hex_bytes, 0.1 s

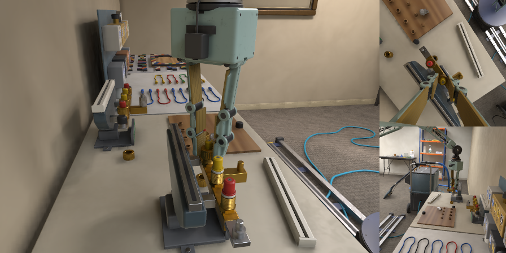R 39 234 463, 0 100 0, 83 0 -56, 30. Base. Camera 379, 0 39 92, 100 -1 0

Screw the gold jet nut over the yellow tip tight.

7FF7F98008027FF809DFD800800800
